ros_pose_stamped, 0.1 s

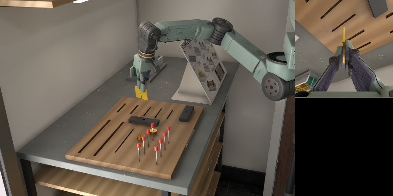R 768 7 129, 19 -17 -97, 66 75 0, 3. Base. Camera 392 1287 690, 24 -87 -42, -97 -25 -3
pose: {position: {x: 0.7680, y: 0.0068, z: 0.1286}, orientation: {x: 0.349, y: 0.928, z: -0.046, w: 0.120}}
gripper: {position: 0.0032}
base: {forward: 0.0000, left: 0.0000, turn_left: 0.000}

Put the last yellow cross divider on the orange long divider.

pose: {position: {x: 0.7745, y: -0.0055, z: 0.1376}, orientation: {x: 0.192, y: 0.971, z: -0.014, w: 0.139}}
gripper: {position: 0.0000}
base: {forward: 0.0001, left: -0.0001, turn_left: 0.000}
